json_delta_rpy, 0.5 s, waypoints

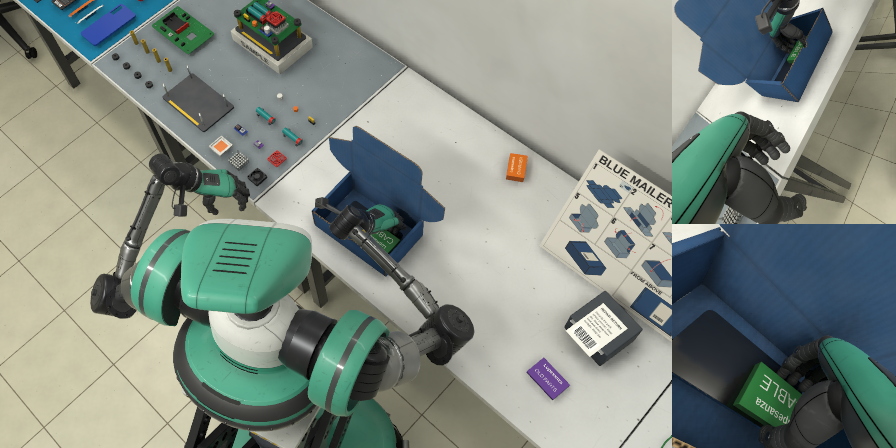R 471 -48 28, -3 -12 -99, 98 -22 -1, 54, tips 15 7 124, 21 76 126, 4 77 125, -13 75 121, -28 92 108. L 325 297 126, 0 0 -100, -65 76 0, 50, tips 15 -14 125, 21 -79 126, 4 -79 125, -13 -80 121, -28 -82 109. Base. Camera -309 -478 1699, 40 28 -87, 47 -88 -7

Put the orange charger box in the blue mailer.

{"right": {"grip": 0.66, "thumb": {"thumb_x": 0.0, "thumb_y": 0.2, "thumb_z": 0.0}, "index": {"index_x": 0.1, "index_y": 10.9, "index_z": -0.6}, "middle": {"middle_x": 0.1, "middle_y": 8.9, "middle_z": 0.1}, "ring": {"ring_x": 0.0, "ring_y": 10.0, "ring_z": 0.0}, "little": {"little_x": 0.1, "little_y": 2.7, "little_z": -1.2}}, "left": {"position": {"x": 0.0, "y": -0.2, "z": 0.1}, "grip": 0.51, "thumb": {"thumb_x": -0.1, "thumb_y": -0.1, "thumb_z": 0.0}, "index": {"index_x": -0.1, "index_y": 0.5, "index_z": -0.9}, "middle": {"middle_x": 0.1, "middle_y": 0.1, "middle_z": -0.8}, "little": {"little_x": 0.0, "little_y": -0.3, "little_z": -0.1}}}
